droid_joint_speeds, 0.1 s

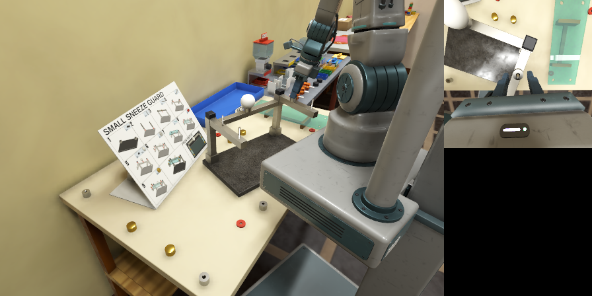R joints 33 17 -3 138 36 21 -90, 381 -177 234, 23 7 -97, 36 -93 2, 39. Torso joints 607. Base. Camera -186 611 630, 65 -51 -56, -63 -78 -2

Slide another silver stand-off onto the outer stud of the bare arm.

[-0.21, -0.36, -0.23, -0.09, -0.47, 0.40, 0.50, 0.64, 0.000, 0.000, 0.000, 0.00]
